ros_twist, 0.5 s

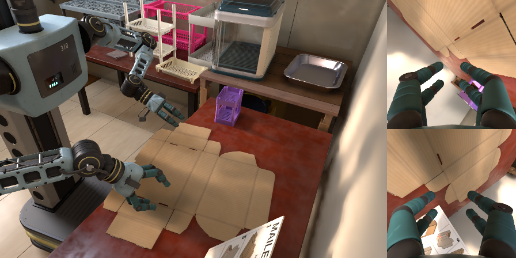R 542 -198 742, 54 38 -75, 24 78 58, 54, tips 18 -35 131, 19 35 131, -19 35 131, -19 -35 131. L 456 174 714, 87 -1 -50, -37 68 -64, 28, tips 18 22 131, 19 -22 131, -19 -22 131, -19 22 131. Base. Camera 796 -640 1352, -25 75 -61, 94 34 2

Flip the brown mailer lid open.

right_twist: {linear: {x: 0.000, y: 0.000, z: 0.000}, angular: {x: 0.00, y: 0.00, z: 0.00}}
right_gripper: {position: 0.054}
right_thumb: {thumb_x: 0.000, thumb_y: 0.000, thumb_z: 0.000}
right_index: {index_x: 0.000, index_y: 0.000, index_z: 0.000}
right_middle: {middle_x: 0.000, middle_y: 0.000, middle_z: 0.000}
right_ring: {ring_x: 0.000, ring_y: 0.000, ring_z: 0.000}
left_twist: {linear: {x: -0.131, y: -0.099, z: -0.028}, angular: {x: -0.60, y: -0.31, z: 0.27}}
left_gripper: {position: 0.028}
left_thumb: {thumb_x: 0.000, thumb_y: 0.000, thumb_z: 0.000}
left_index: {index_x: 0.000, index_y: 0.000, index_z: 0.000}
left_middle: {middle_x: 0.000, middle_y: 0.000, middle_z: 0.000}
left_ring: {ring_x: 0.000, ring_y: 0.000, ring_z: 0.000}
cmd_vel: {linear: {x: 0.000, y: 0.000}, angular: {z: 0.000}}
